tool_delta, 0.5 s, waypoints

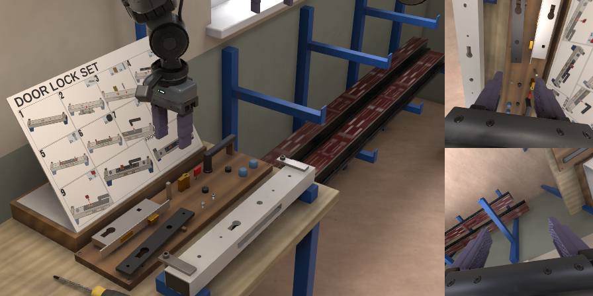R 124 494 1521, 0 100 0, -83 0 -55, 94. L -100 606 1046, 0 100 0, -78 0 62, 52. Base. Camera 1719, 0 52 86, 100 0 0

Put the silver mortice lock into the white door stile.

L492437537501500582500 B500500500
